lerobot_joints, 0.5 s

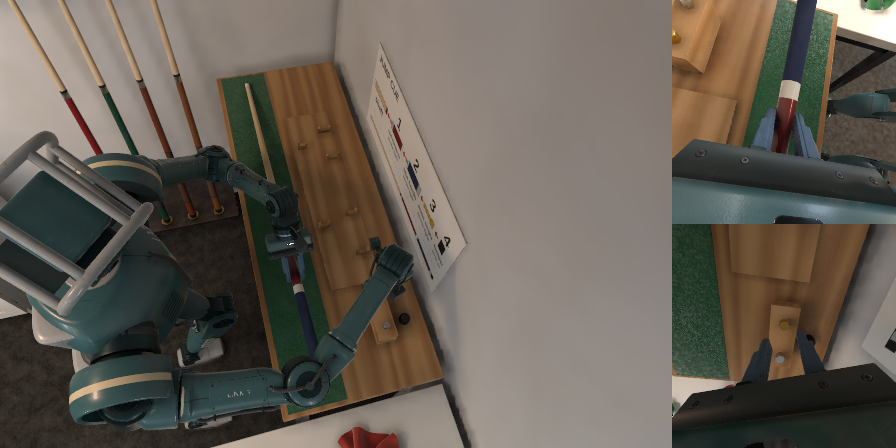R joints 78 10 -68 54 -111 99 -69, 592 -81 117, 0 1 -100, 94 35 0, 36. L joints 42 31 -46 115 73 -84 153, 394 26 95, 1 -58 -81, -100 0 0, 24. Torso joints 387. Base. Camera 325 -412 1217, 16 44 -88, 97 -25 5
{"right_j1.pos": 78.3, "right_j2.pos": 9.7, "right_j3.pos": -67.9, "right_j4.pos": 54.5, "right_j5.pos": -111.1, "right_j6.pos": 98.8, "right_j7.pos": -69.4, "right_grip.pos": 32, "left_j1.pos": 41.6, "left_j2.pos": 31.3, "left_j3.pos": -46.5, "left_j4.pos": 115.2, "left_j5.pos": 72.8, "left_j6.pos": -83.9, "left_j7.pos": 153.0, "left_grip.pos": 22, "t1.pos": 386.6, "forward.pos": 0.0, "left.pos": 0.0, "turn_left.pos": 0.0}

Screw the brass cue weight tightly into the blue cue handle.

{"right_j1.pos": 77.6, "right_j2.pos": 8.5, "right_j3.pos": -68.7, "right_j4.pos": 53.6, "right_j5.pos": -111.9, "right_j6.pos": 97.3, "right_j7.pos": -69.4, "right_grip.pos": 32, "left_j1.pos": 41.6, "left_j2.pos": 31.4, "left_j3.pos": -46.4, "left_j4.pos": 115.3, "left_j5.pos": 73.0, "left_j6.pos": -83.9, "left_j7.pos": 153.0, "left_grip.pos": 1, "t1.pos": 386.8, "forward.pos": -0.2, "left.pos": 0.2, "turn_left.pos": 0.0}
